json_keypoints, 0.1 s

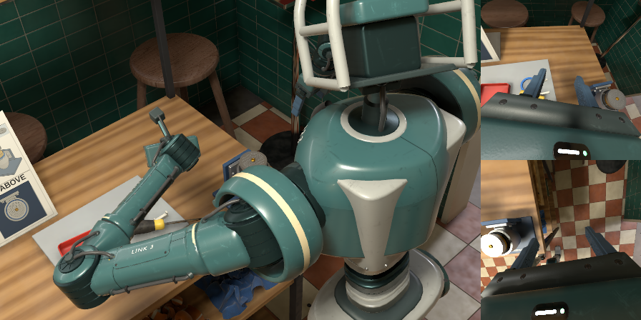R 447 -299 194, 28 3 -96, 8 -100 0, 90. L 502 109 249, 74 -27 -62, -38 -92 -5, 56. Base. Camera -403 612 1172, 57 -45 -69, -66 -75 -5
{"right": {"points": [413.7, -301.6, 309.2, 442.6, -243.7, 194.2, 451.5, -353.3, 193.8]}, "left": {"points": [413.5, 141.6, 323.7, 487.5, 73.9, 247.6, 516.3, 144.1, 251.1]}, "base": [0.0, 0.0, 0.000]}

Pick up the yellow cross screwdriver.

{"left": {"points": [414.7, 142.9, 321.8, 488.4, 76.3, 244.5, 515.5, 147.3, 246.5]}, "base": [-0.1, 0.1, 0.000]}
